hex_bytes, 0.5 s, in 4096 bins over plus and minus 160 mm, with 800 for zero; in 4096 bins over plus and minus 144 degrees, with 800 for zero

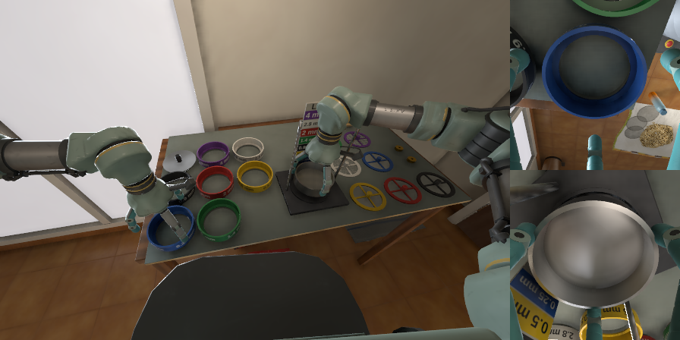R 193 456 400, 0 100 0, -77 0 -63, 119, tips 0 -69 148, 58 33 147, -59 32 147. L -236 456 244, 0 100 0, 76 0 -65, 138, tips 0 77 146, 67 -38 146, -67 -38 146. Base. Head -3 47. Camera 537, 0 73 68, 100 0 0

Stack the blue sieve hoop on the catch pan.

7EF81282680080080044F8008008008008008008008008008007FF821800800800080800800800800800800800800800800800800800800
